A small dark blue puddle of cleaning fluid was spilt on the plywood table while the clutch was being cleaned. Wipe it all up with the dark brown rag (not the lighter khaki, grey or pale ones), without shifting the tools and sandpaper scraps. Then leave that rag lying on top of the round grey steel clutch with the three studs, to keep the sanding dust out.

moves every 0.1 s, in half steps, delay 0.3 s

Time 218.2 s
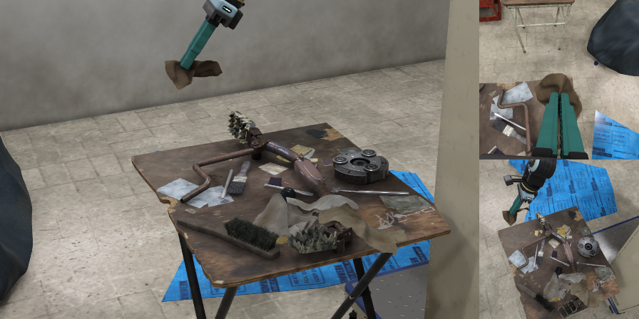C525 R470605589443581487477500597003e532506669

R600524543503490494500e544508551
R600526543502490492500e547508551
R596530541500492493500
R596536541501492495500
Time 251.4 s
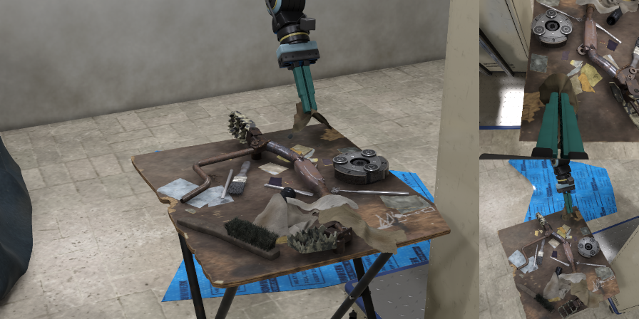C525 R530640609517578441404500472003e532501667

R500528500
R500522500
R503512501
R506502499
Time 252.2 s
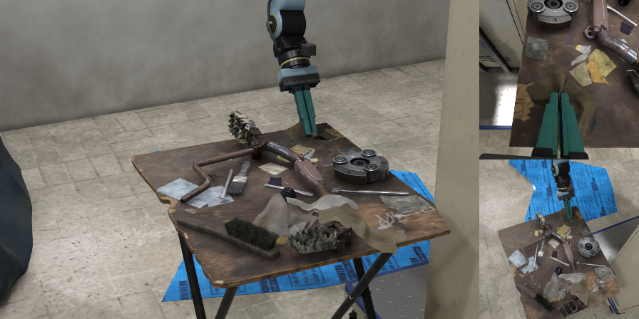C525 R531652609517579441404500472003e531515668

R514500496
R516500495
R515500498
R514500501
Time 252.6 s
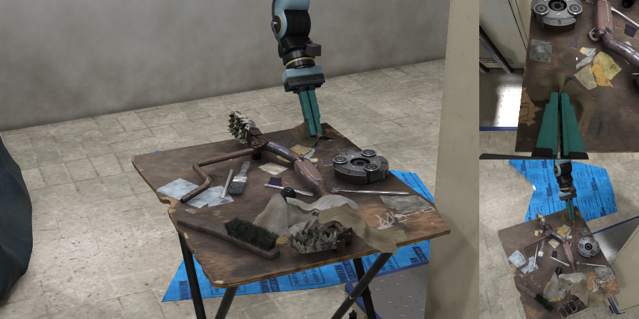C525 R534652609517579441404500472003e532515669

R512500505
R510500508
R505500513
R504500514
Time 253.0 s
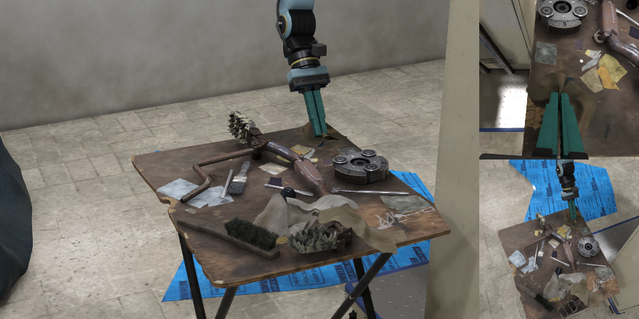C525 R536652609517579441404500472003e533515670

R503500512
R501500509
hold
R499500503
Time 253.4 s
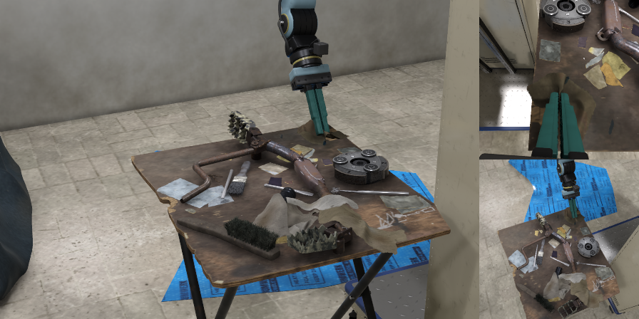C525 R537652611517578441404500472003e534515672

hold
hold
hold
R501488502
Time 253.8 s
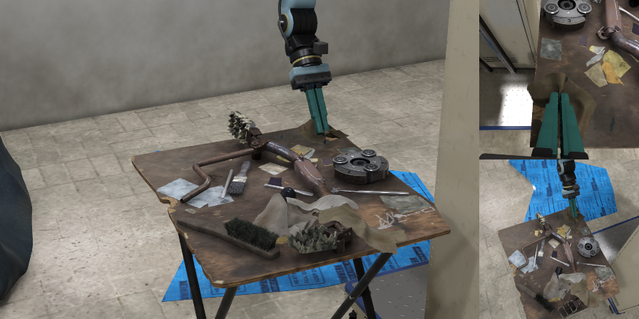C525 R537652612518578440404500472003e534515672

R501474502
R500450500
R496436500
R475438505
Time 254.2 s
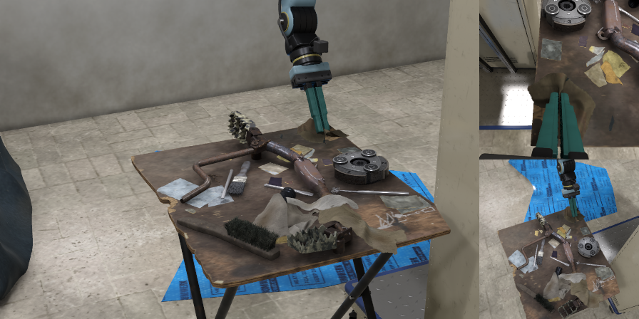C525 R537651612517579441404500472003e534514672

R454454509
R439480511
R434504511
R456534508
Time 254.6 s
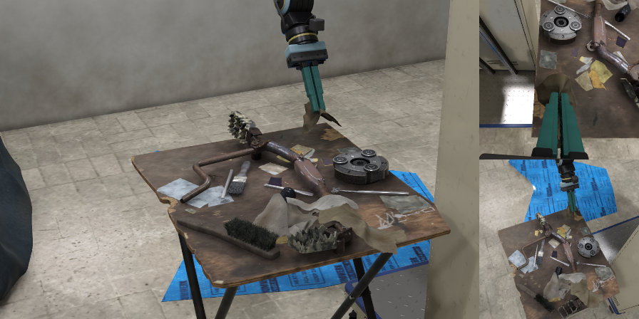C525 R534639613517579441404500472003e534502671

R480552505
R492552502
R497544502
R500534500
